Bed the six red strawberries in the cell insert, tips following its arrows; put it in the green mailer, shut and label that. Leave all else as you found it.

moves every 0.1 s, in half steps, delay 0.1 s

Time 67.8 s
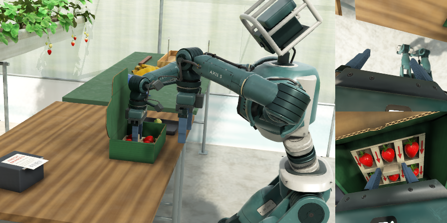C516 R479651667500600500483500401056e530587720 L516609565500600501518499598110e573568518

R515416512498510500497 L500500500500500500460
R522400531493528495500 L500500500500500500460
R526398553485544492497 L500500500500500500460
R530402570481556490500 L500500500500500500460
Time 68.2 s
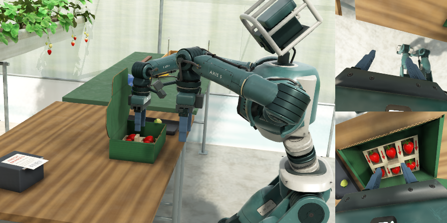C516 R482635670501600497475498403053e533579726 L516609565500600501518499598080e573568518

R529408578481564488497 L500500500500500500460
R525408580481568488500e551464577 L500500500500500500464
R516408581482570486497
R511410580484572484500
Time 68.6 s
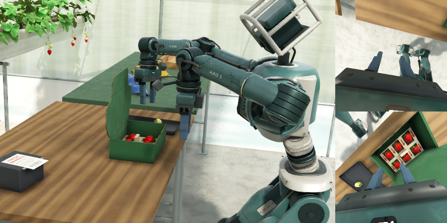C516 R488615686503598483435489425047e542572743 L516609565500600501518499598044e573569518

R493418578488576482497
R471430575492580483500 L500500500
R440450563498578484497
R410474548504576486500
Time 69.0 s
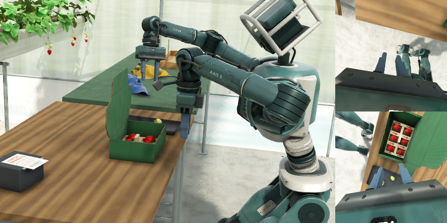C516 R487598702501596471404493472041e550566751 L516609565500600501518499598026e573568518

R408506525509560491497
R431534508508538497500
R460540499506518499497
R484524498504506500500
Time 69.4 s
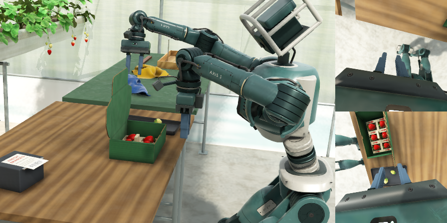C516 R470597709496597475401500515035e542565739 L516609565500600501518499598026e573568518

R496506498502500502497
hold
R500502500500500500497
hold
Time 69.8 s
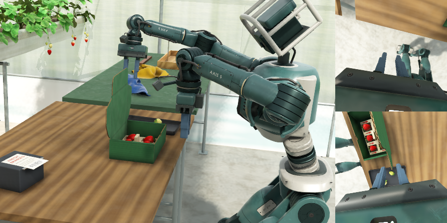C516 R468600709496597476402500518029e541566738 L516609565500600501518499598026e573568518

L494500499502500504500
L484500498501500508500
L472502499503500512500e500502500
L458502497504500519500e504502498
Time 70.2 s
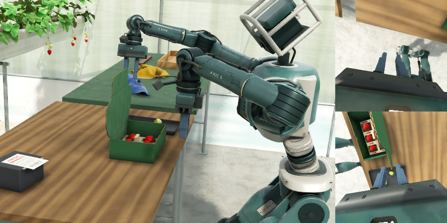C516 R468600709496597476402500518026e541566738 L515609565498600501518499598026e573569518

L446500494505502525500e502512496
L437496490506502531500e505516495
L427492487506504537500e507520493
L415486484503506543500e503526492
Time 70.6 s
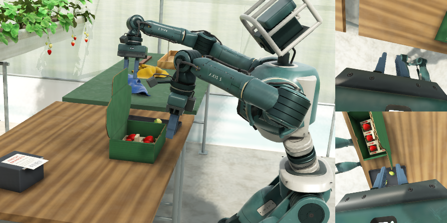C516 R468600709496597476402500518026e541566737 L502609563477597506519499598026e574572517

R500500500 L408480481500506548500e501526494
L400472478500508552500e501528494
L398460478495510556500
L396450475491512561500
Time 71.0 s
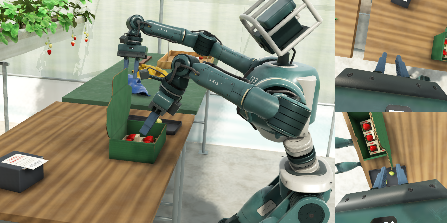C516 R468600709496597476402500518026e541566737 L485605560450586508523504597026e574576516

L398440478486516565500e495532495
L404428480480518566500e493534495
L411420487473520569500e486530498
L420412496467522571500e484530498
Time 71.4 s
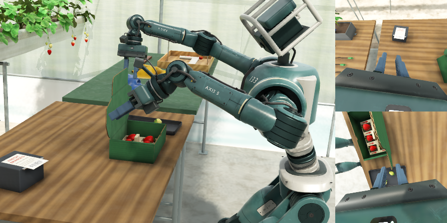C516 R468600708496597476402500518026e541566737 L464593555418556509527525593026e572583515

L434408510461526572500e480526500
L449408524455528571500
L463410540449528572500
Re502500500 L477420556443530572500e469522508
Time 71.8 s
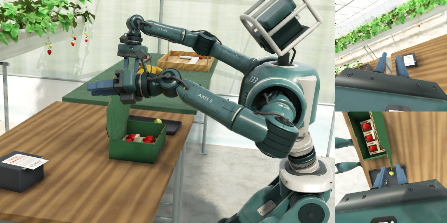C516 R468600708496597476402500518026e541566737 L449574557402512517521562576026e568589515

L489430571435532571500e465518510
Re502498500 L503438591426532576500e460510511
L514462600423532573500e458508513
Re500498498 L527484614414534574500e458500515
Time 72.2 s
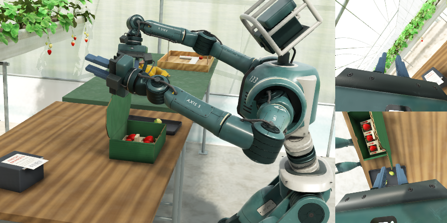C516 R468600709496597476402500518026e541566738 L446560571412476541493592539026e561593517

L532510615413532572500e456494515
L540532606415534568500e460490515
Re500498500 L543556596412536564500e464482518
L543576582412538560500e465478520
